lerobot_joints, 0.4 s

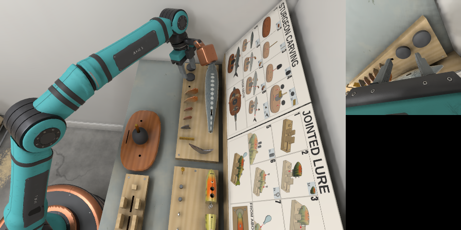R joints 9 30 63 -20 84 85, 939 -214 929, -1 -34 -94, 100 -3 0, 57. Base. Camera 390 -524 1645, 40 30 -87, 56 -83 -3
{"j1.pos": 8.9, "j2.pos": 30.2, "j3.pos": 63.1, "j4.pos": -19.9, "j5.pos": 84.4, "j6.pos": 84.6, "grip.pos": 51, "forward.pos": 0.0, "left.pos": 0.0, "turn_left.pos": 0.0}

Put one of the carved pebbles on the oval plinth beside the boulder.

{"j1.pos": 9.2, "j2.pos": 30.3, "j3.pos": 65.1, "j4.pos": -19.9, "j5.pos": 82.4, "j6.pos": 85.0, "grip.pos": 49, "forward.pos": 0.0, "left.pos": 0.0, "turn_left.pos": 0.0}
